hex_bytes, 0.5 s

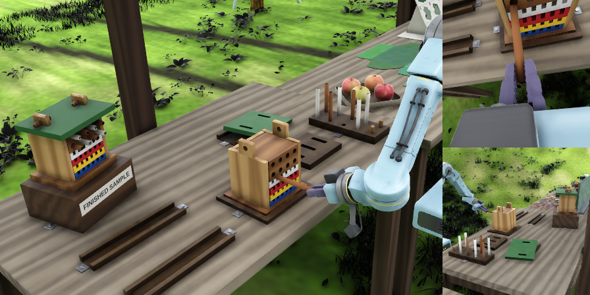R 159 662 994, -64 44 63, 70 0 72, 11. Base. Camera 771, -4 47 88, 100 8 0

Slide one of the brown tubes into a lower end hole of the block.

8647FF8BE800800800E2C800800800
